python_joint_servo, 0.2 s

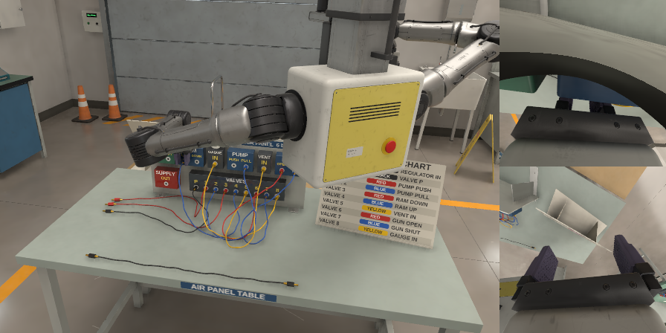R joints 8 114 8 127 119 -88 37, 327 -402 526, 0 0 -100, 0 -100 0, 94. L joints 60 46 -69 86 69 -82 3, 581 305 202, 8 -5 -100, -55 -83 0, 26. Torso joints 523. Base. Camera -765 652 828, 82 -39 -43, -42 -91 3
right.servo_j([0.142, 1.994, 0.145, 2.214, 2.081, -1.544, 0.638])
right.gripper.move(0.094)
left.servo_j([1.045, 0.804, -1.199, 1.501, 1.212, -1.428, 0.050])
left.gripper.move(0.026)
torso.move(0.523)
base.move(0.000, 0.000, 0.000)

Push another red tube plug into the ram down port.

right.servo_j([0.141, 1.995, 0.146, 2.215, 2.081, -1.543, 0.639])
left.servo_j([1.037, 0.868, -1.175, 1.579, 1.220, -1.452, 0.156])
